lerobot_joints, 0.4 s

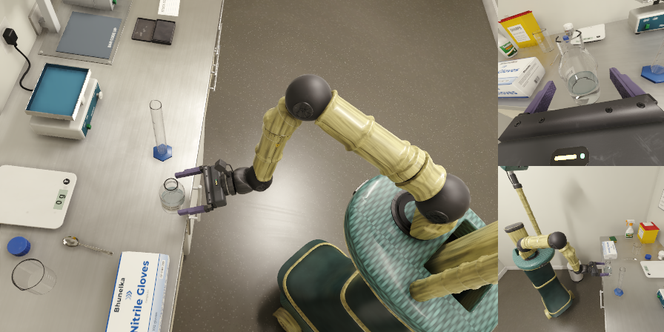R joints -22 68 13 113 152 69 -11, 519 406 69, 50 82 -26, 85 -52 0, 102. Torso joints 816. Camera 163 628 1053, 27 -39 -88, -65 -75 13
{"j1.pos": -21.8, "j2.pos": 67.5, "j3.pos": 13.2, "j4.pos": 113.2, "j5.pos": 151.9, "j6.pos": 69.0, "j7.pos": -11.1, "grip.pos": 93, "t1.pos": 816.5}

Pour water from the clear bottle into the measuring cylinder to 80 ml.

{"j1.pos": -23.9, "j2.pos": 70.3, "j3.pos": 14.1, "j4.pos": 104.6, "j5.pos": 153.1, "j6.pos": 63.5, "j7.pos": -9.5, "grip.pos": 87, "t1.pos": 816.6}
